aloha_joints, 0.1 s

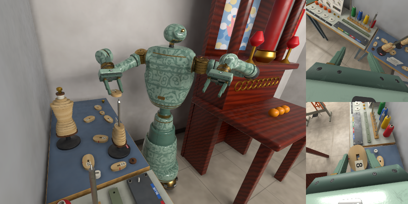R joints 69 23 -36 83 100 -99 13, 613 -95 1191, 38 60 -70, 85 -53 0, 53. L joints 83 91 -60 130 100 -70 48, 452 353 1237, 73 -21 -65, -26 -96 1, 67. Torso joints 405. Base. Camera 1225 346 1485, -85 -32 -42, -39 92 8
[1.457, 1.583, -1.055, 2.268, 1.739, -1.218, 0.845, 0.61, 1.206, 0.398, -0.620, 1.440, 1.749, -1.731, 0.223, 0.48, 0.405, 0.000, 0.000, 0.000]

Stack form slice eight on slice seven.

[1.458, 1.580, -1.054, 2.269, 1.737, -1.222, 0.850, 0.61, 1.206, 0.399, -0.619, 1.439, 1.750, -1.731, 0.221, 0.45, 0.405, -0.001, 0.031, -0.032]
